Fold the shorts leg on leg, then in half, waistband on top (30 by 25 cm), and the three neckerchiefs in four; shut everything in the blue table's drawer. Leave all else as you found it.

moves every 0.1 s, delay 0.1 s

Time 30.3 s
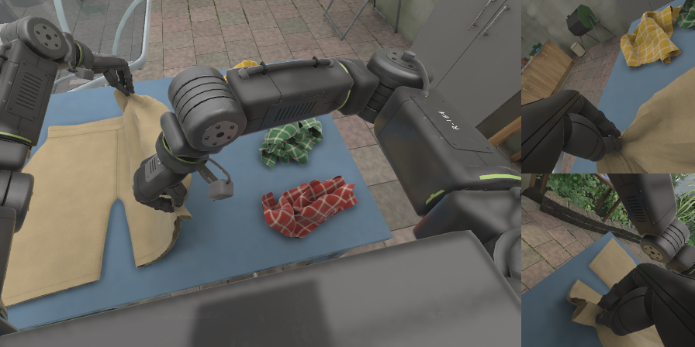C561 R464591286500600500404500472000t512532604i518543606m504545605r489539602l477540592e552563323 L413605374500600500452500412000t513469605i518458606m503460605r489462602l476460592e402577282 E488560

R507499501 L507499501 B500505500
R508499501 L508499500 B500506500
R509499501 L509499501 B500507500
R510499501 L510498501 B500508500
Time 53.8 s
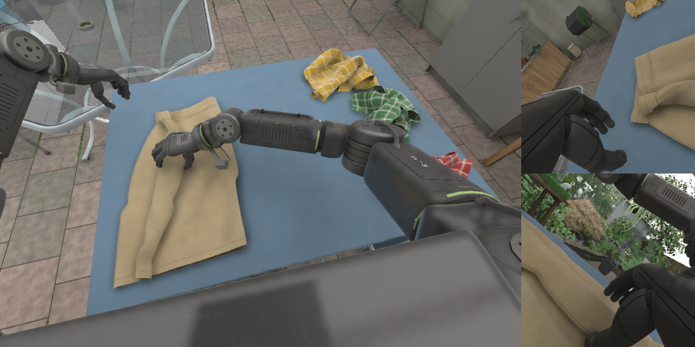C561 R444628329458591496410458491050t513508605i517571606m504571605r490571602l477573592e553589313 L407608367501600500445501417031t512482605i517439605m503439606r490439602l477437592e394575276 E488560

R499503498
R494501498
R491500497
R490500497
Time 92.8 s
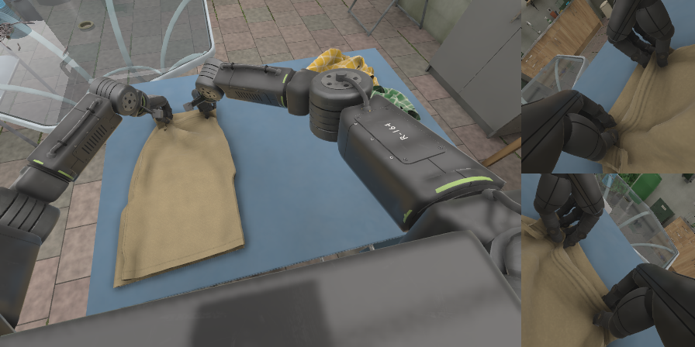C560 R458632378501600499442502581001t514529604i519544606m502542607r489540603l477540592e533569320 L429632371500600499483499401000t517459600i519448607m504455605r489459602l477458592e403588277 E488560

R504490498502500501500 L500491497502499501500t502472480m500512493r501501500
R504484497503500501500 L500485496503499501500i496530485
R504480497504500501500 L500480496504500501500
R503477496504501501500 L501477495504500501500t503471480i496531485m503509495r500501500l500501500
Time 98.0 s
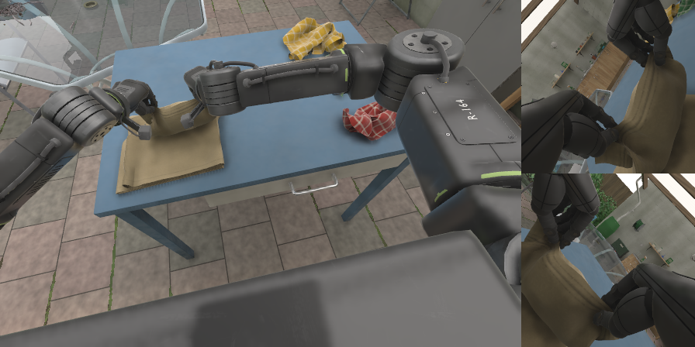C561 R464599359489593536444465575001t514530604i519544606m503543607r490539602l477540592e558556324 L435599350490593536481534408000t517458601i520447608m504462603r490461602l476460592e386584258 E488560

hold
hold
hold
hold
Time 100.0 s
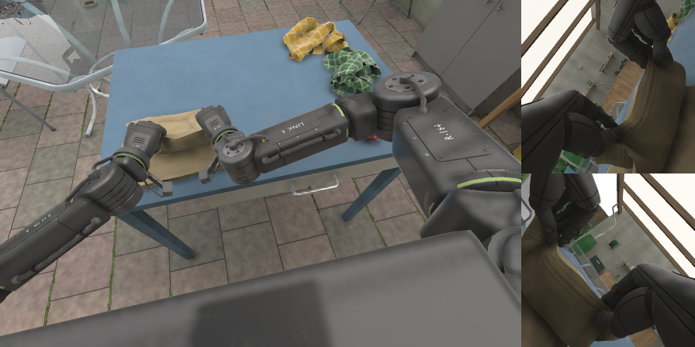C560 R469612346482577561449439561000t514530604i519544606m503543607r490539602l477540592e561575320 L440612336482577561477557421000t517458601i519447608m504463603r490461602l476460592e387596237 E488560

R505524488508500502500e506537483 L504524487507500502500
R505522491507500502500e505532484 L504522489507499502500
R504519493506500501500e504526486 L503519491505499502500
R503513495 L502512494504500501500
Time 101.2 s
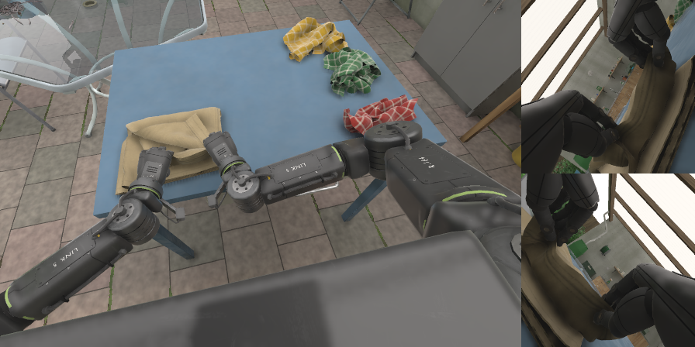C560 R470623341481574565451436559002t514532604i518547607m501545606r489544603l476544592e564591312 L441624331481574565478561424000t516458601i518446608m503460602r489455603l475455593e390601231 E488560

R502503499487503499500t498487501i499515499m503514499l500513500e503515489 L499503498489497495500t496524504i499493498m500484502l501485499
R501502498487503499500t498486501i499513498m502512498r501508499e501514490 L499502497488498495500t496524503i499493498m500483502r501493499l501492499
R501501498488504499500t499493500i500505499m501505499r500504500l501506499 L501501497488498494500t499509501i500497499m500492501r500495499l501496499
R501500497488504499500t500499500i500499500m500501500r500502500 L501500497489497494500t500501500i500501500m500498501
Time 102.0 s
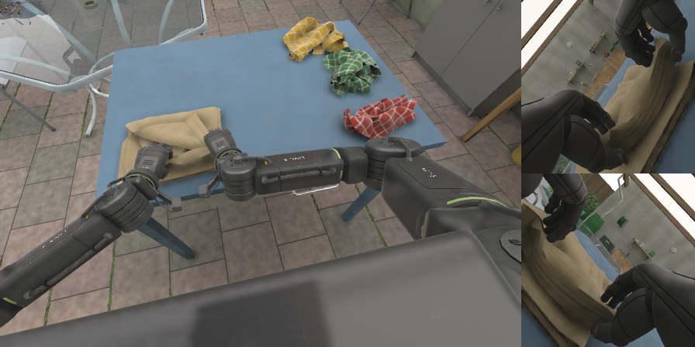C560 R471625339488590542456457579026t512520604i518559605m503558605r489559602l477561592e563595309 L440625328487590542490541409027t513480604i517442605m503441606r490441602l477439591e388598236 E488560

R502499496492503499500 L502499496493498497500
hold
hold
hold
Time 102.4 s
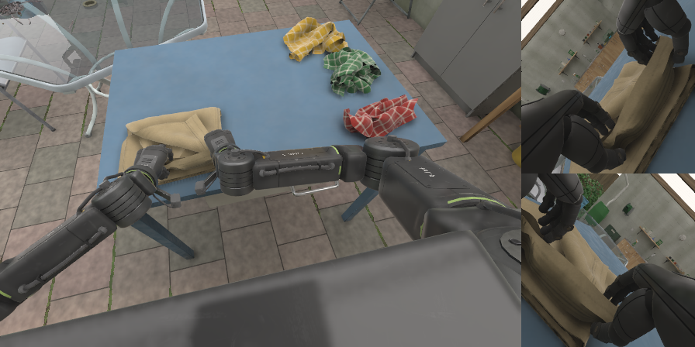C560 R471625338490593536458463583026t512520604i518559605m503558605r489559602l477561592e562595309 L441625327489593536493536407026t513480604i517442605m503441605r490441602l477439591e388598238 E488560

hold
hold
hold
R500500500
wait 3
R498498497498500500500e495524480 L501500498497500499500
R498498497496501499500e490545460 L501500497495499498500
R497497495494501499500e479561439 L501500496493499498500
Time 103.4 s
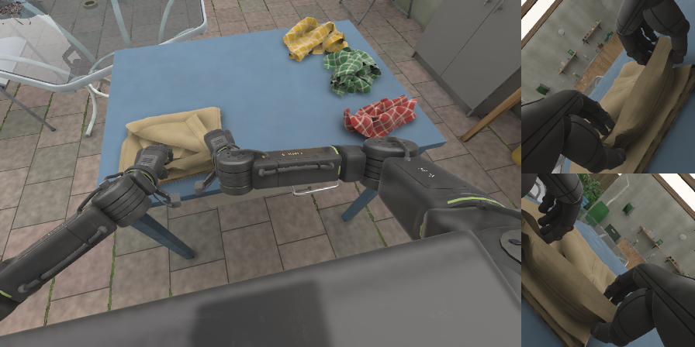C561 R470625337489593535458464583026t512520604i518559605m503558605r489559602l477561592e561601304 L441625327490593535493534406026t513480604i517442605m503441605r490441602l477439591e388597238 E488560

R502500496493502498500e468562424 L501499496493499497500
R503500496492502498500e455556416 L501499495492499497500
R508503496491503497500e445543413 L502499494492499497500
R508504495492503497500e443527422 L502500493491499497500
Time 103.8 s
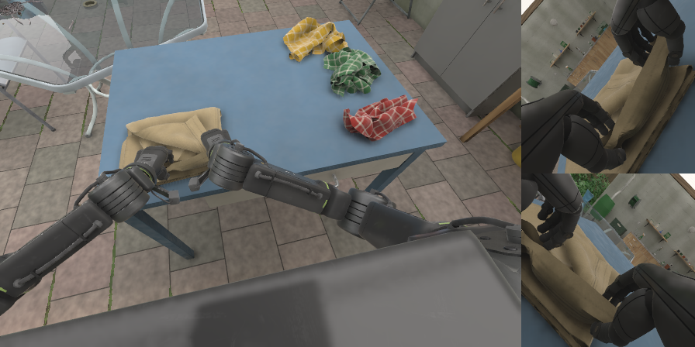C560 R470624336491596527458472586026t512520604i518559605m503558605r489559602l477561591e548620279 L441626326492596527495526404026t513480604i517442605m503441605r490441602l477439591e388596240 E488560

R508505494492503497500e448513436 L503500492491499497500
Re463505458 L503500492491498497500
R503502496497502499500 L503500492492498498500
R502500498 L503500494
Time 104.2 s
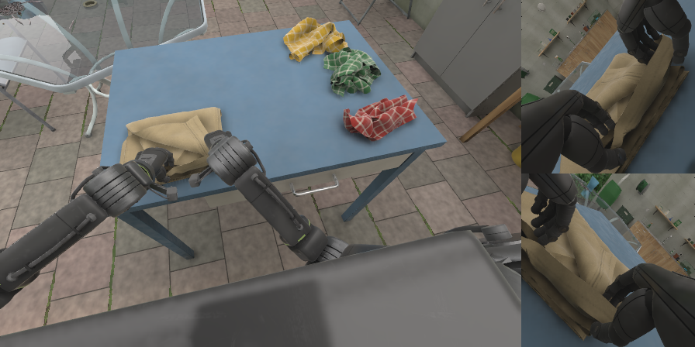C560 R472626335494598518460481590026t512520604i518559605m503558605r489559602l477561591e534623263 L442626323495598517498517401026t513480604i517442605m503441605r490441602l477439591e388596242 E488560

hold
L502499498499500500500
hold
hold
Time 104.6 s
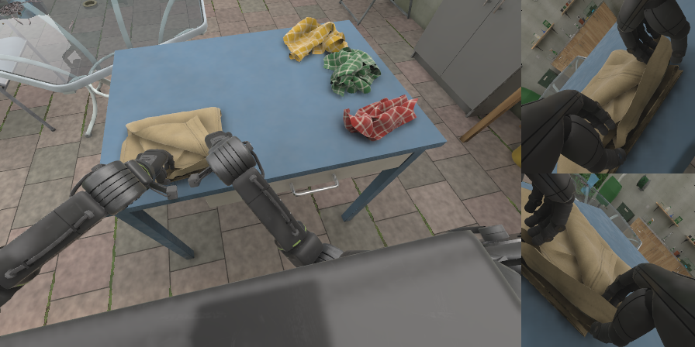C560 R472626334495598518461481590026t512520604i518559605m503558605r489559602l477561591e534623262 L442626322496599513499513401026t513480604i517442605m503441605r490441602l477439591e388596242 E488560

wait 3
B499500500
hold
B498500500
B498500500
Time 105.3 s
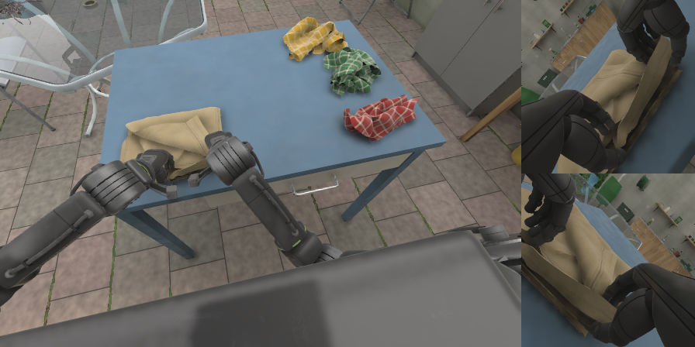C560 R472626334495598518461481590026t512520604i518559605m503558605r489559602l477561591e534623262 L442626322496599513499513401026t513480604i517442605m503441605r490441602l477439591e388596242 E488560

B497500500
B497500500
B496500500
B496499500
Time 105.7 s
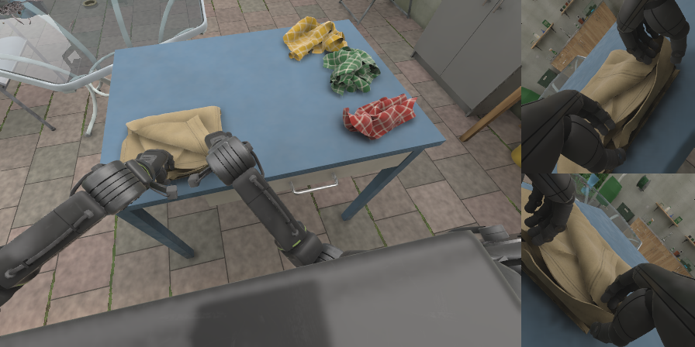C560 R472626334495598518461481590026t512520604i518559605m503558605r489559602l477561591e534623262 L442626322496599513499513401026t513480604i517442605m503441605r490441602l477439591e388596242 E488560

B496499500
B496500500
B496500500
L500500499 B495500500
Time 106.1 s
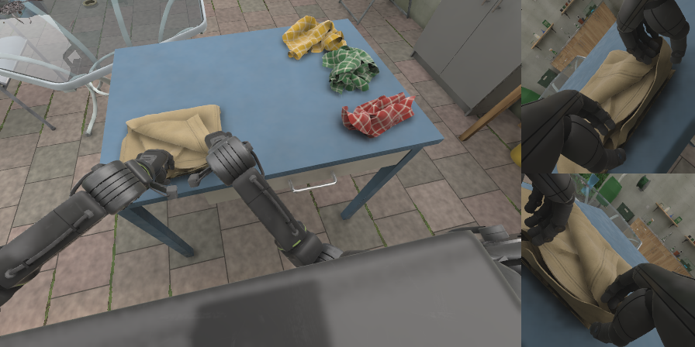C560 R472626334495598518461481590026t512520604i518559605m503558605r489559602l477561592e533623261 L442626322496599513499513401026t513480604i517442605m503441605r490441602l477439591e388596242 E488560

B495500500
B494500500
B495499500
B494499500
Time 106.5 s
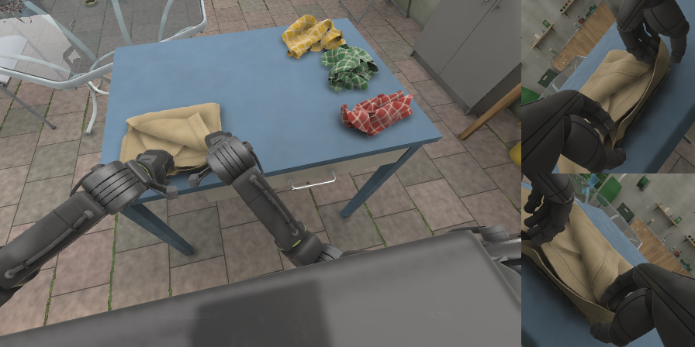C560 R472626334495598518461481590026t512520604i518559605m503559605r489559602l477561591e534623262 L442626322496599513499513401027t513480604i517442605m503441605r490441602l477439591e388596242 E488560

B495500500
B494500500
B495500500
B494500500
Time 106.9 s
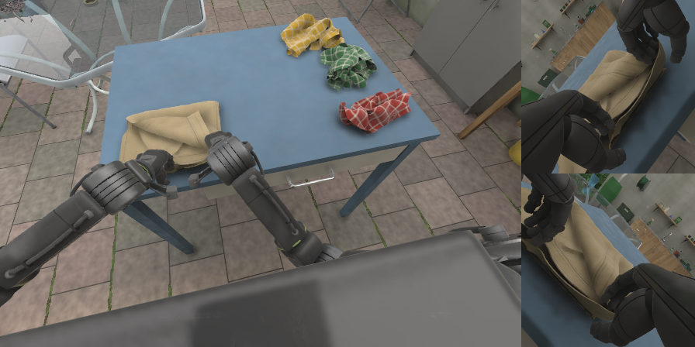C560 R472626334495598518461481590026t512520604i518559605m503559605r489559602l477561591e534623261 L442626322496599513499513401027t513480604i517442605m503441605r490441602l477439591e388596242 E488560

B495500500
B494499500
B495499500
B495500500
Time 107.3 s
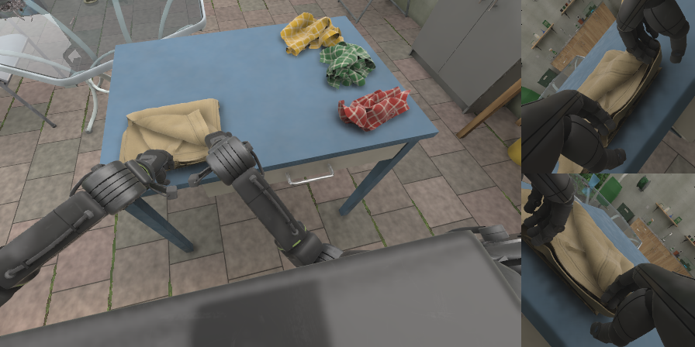C560 R472626334495598518461481590026t512520604i518559605m503559605r489559602l477561591e534623261 L442626322496599513499513401027t513480604i517442605m503441605r490441602l477439591e388596242 E488560

B495500500
B495500500
B496500501
B496500501
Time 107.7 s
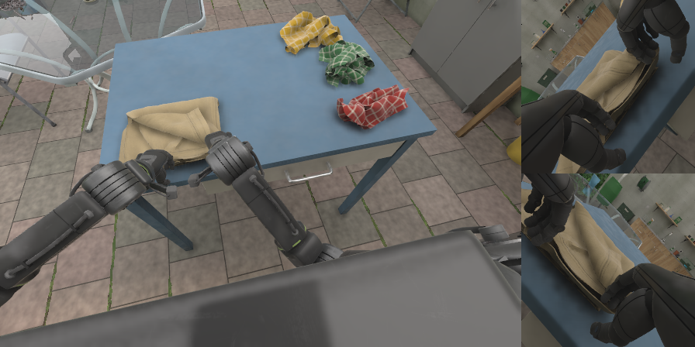C560 R472626334495598518461481590026t512520604i518559605m503559605r489559602l477561591e534623262 L442626322496599513499513401027t513480604i517442605m503441605r490441602l477439591e388596242 E488560

B497499500
B497499499
B497500500
hold
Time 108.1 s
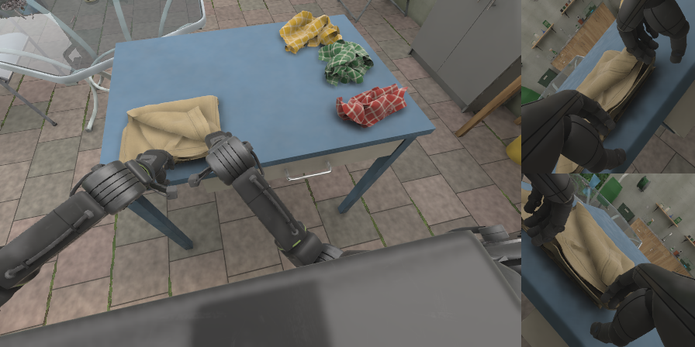C560 R472626334495598518461481590026t512520604i518559605m503559605r489559602l477561591e534623262 L442626322496599513499513401027t513480604i517442605m503441605r490441602l477439591e388596242 E488560

B498500500
hold
B499500500
hold
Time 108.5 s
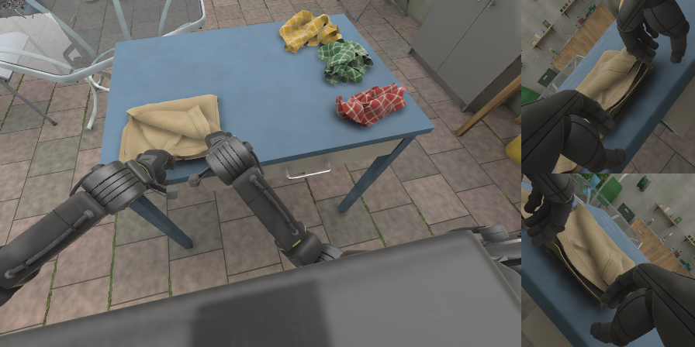C560 R472626334495598518461481590026t512520604i518559605m503559605r489559602l477561591e534623262 L442626322496599513499513401027t513480604i517442605m503441605r490441602l477439591e388596242 E488560

hold
hold
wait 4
R505499500500498501500e508501504 L501495501t500503500i500497500m500497500r500497500l500497500
R510499501501496501500e517502508 L500490503500501500500t500507500i500493500m500493500r500493500l500493500
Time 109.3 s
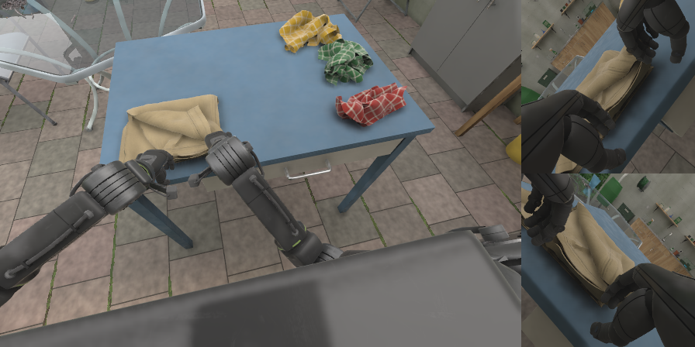C560 R473626334495598518460481590026t512520604i518559605m503559605r489559602l477561591e534623262 L442626322496599513499513401028t513481604i518441605m503440605r490440602l477439591e388596242 E488560

R516499503501494501500e527502513 L500484506t500506500
R519499504501493502500e530502512 L500481507500502500500
R522498505501492502500e531501510 L500479509500502500500
R525497506502492502500e536500512 L500478511500503501500e496488515
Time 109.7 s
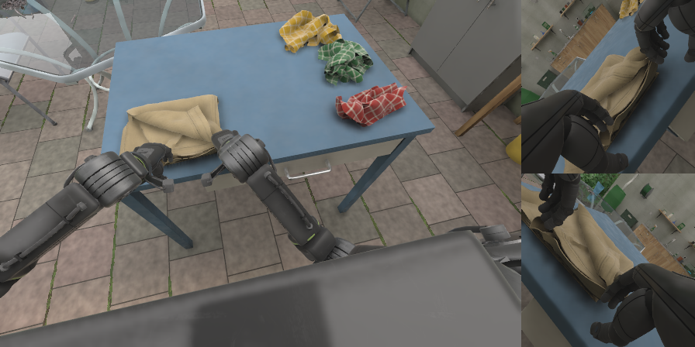C560 R478626335492598519454480586026t512520604i518559605m503559605r489559602l477561591e543624265 L442621324496599513497513401040t512487604i518435605m503434606r490434602l477432592e387594245 E488560

R527497507502491502500e544497517 L500479513500503501500e494483518
R530497508502490502500e552493521 L500481515500503501500e493480519
R533496509e552490521 L500484517500503500500e494480518
R535495510500496502500e544490515 L499488519499504500500e497485517
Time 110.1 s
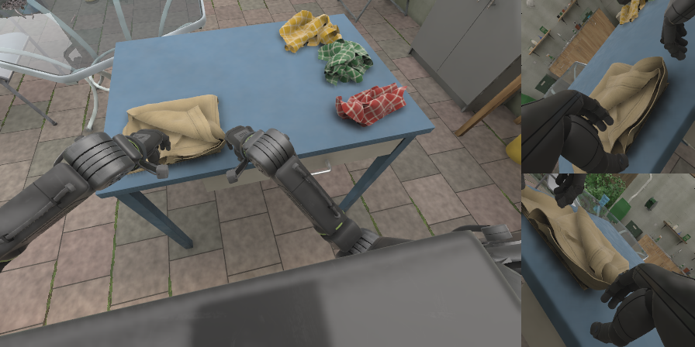C560 R485625338488597520447477581026t512520604i518559605m503559605r489559602l477561591e554623269 L442615328496599513494513401040t512487604i518435605m503434606r490434602l477432592e386590249 E488560

R537493513499501501500 L500491521498505499500e501490517
R538491515499505500500 L501493523498506499500
R539489518499507499500 L502494526497506499500
R540487520499508499500 L503494528497506500500
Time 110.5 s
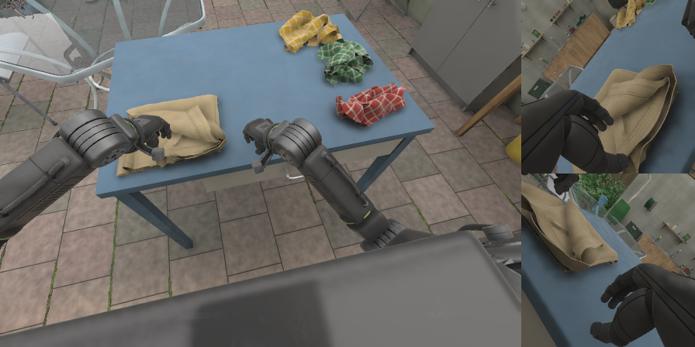C560 R499622343488597519448477583026t512520604i518559605m503559605r489559602l477561591e569620274 L441612336497599510487510401040t512487604i518435605m503434606r490434602l477432592e386586257 E488560

R540484524499509499500e526486517 L504494530497506500500
R541482526498509499500e534477525 L505495531497506500500
R541480527498509499500e541470529 L506496533498506500500
R542479529499508500500e542465528 L508496534498506499500
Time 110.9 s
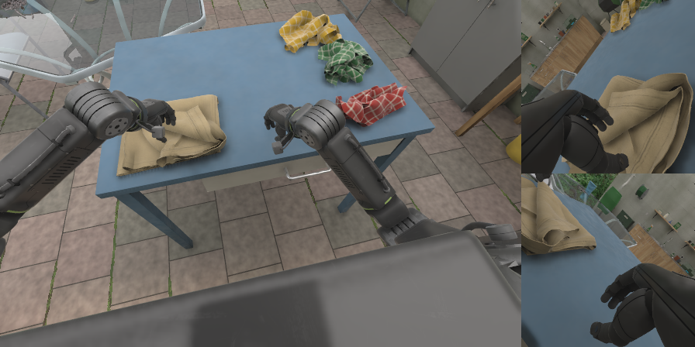C561 R512617351491598518457479588026t512520604i518559605m503559605r489559602l477561591e579613280 L443611347498600506480506402040t512487604i518435605m503434606r490434602l477432591e391585265 E488560

R541478529499508500500e541461527 L508496534498506499500
R540477530499507499500e539459524 L508497534498505499500
R538477529499507499500e535457522 L508498533498505500500
R537478529499507499500e531457519 L508498532498505500500
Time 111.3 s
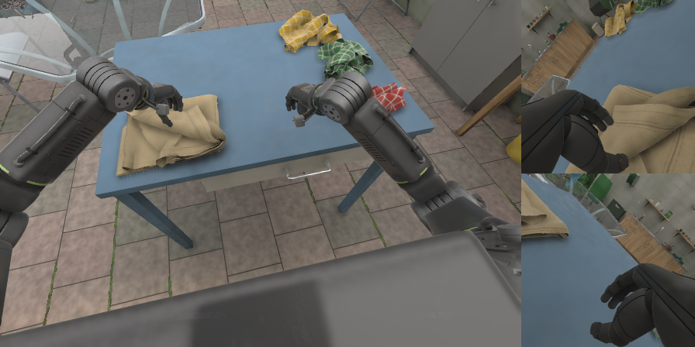C561 R526610361493598518464481591026t512520604i518559605m503559605r489559602l477561591e592600288 L445610358499600503474503403040t512487604i518435605m503434606r490434602l477432591e397583274 E488560

R535478528499507500500e528458516 L508498531498505500500
R533479526499506500500e520465513 L507498529498504500500
R529481523499505500500e513475509 L507499525499503500500
R524484519500504500500 L506499521499503500500
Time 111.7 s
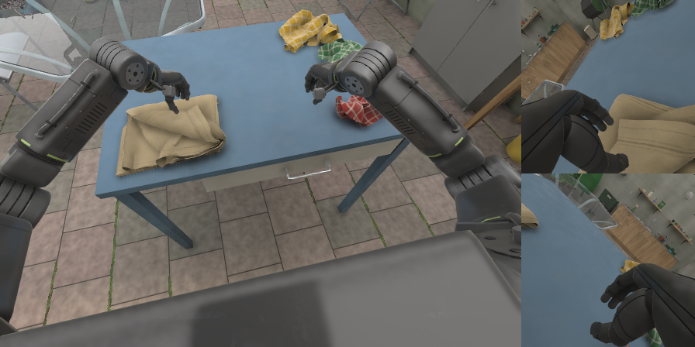C561 R537603370494598517471482594026t512520604i518559605m503559605r489559602l477561591e600588292 L448609368500600500469500405040t512487604i518435605m503434606r490434602l477432591e404580282 E488560

R515489512 L504499514
hold
R502497501
R500499499500500499500
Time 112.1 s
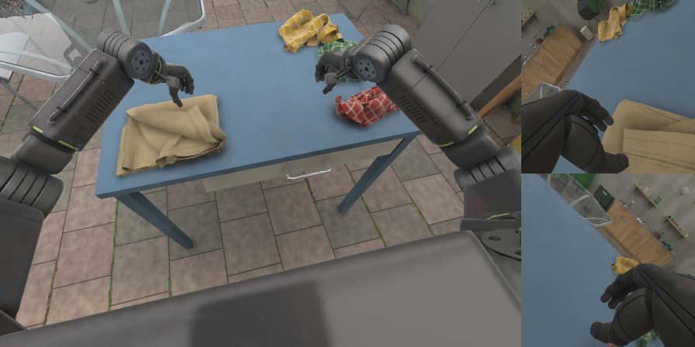C561 R541601373494598517473482595026t512520604i518559605m503559605r489559602l477561591e600586293 L449609372500600500467499406040t512487604i518435605m503434606r490434602l477432591e407579285 E488560

hold
hold
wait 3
R499499498 L498499499
hold
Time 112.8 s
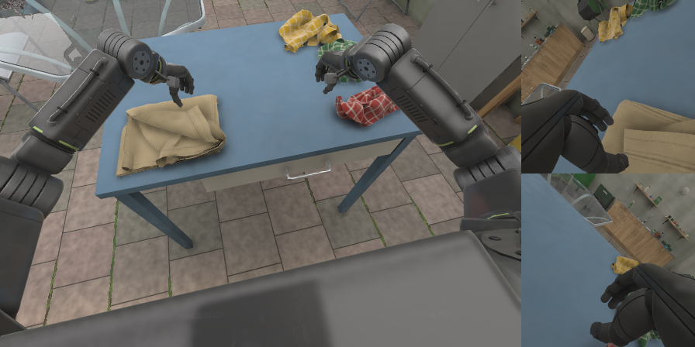C561 R541601373495598517473483595026t512520604i518559605m503559605r489559602l477561591e600586293 L449609372500600500467500405040t512487604i518435605m503434606r490434602l477432591e407579285 E488560

hold
R499499499
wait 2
L500500501500497500500
L500501504500495500500
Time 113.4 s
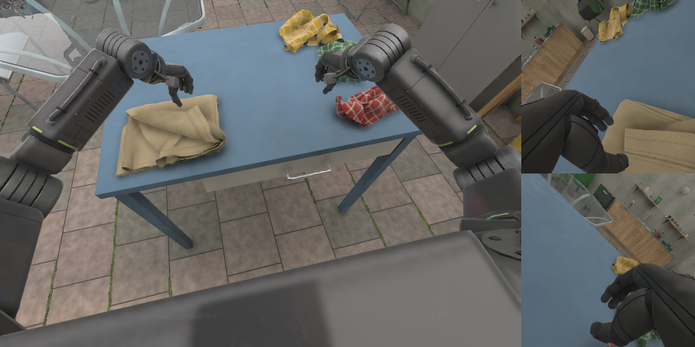C561 R541601373495598517473483595026t512520604i518559605m503559605r489559602l477561591e600586293 L449609372500600500467500405040t512487604i518435605m503434606r490434602l477432592e407579285 E488560

L501503506500492500500
L501505508500490500500
L500508509500488500500
L500511509500486500500
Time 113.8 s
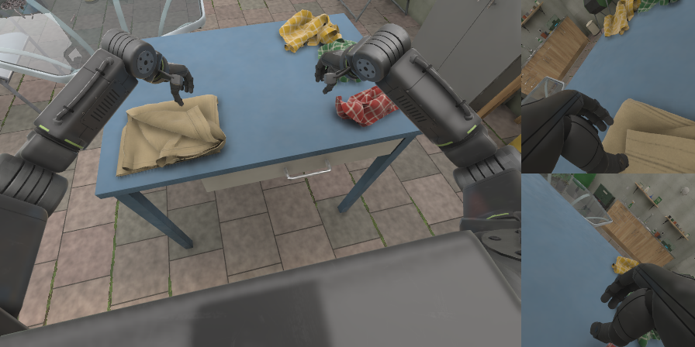C561 R541601373495598517473483595026t512520604i518559605m503559605r489559602l477561591e600586294 L449610374500600499475499403040t512487604i518435605m503434606r490434602l477432591e409579286 E488560

L500516508500485500500
L500519507500485500500
L501521505500485500500
L500523503499486500500
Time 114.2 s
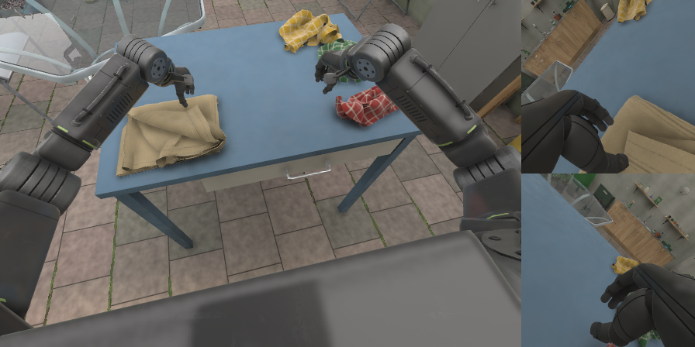C561 R541601373495598517473483595026t512520604i518559605m503559605r489559602l477561591e600586293 L449616378500600499493499400040t512487604i518435605m503434606r490434602l477432591e414582288 E488560

L500524501500489500500
L499525500
L500525499500497500500
L500524499
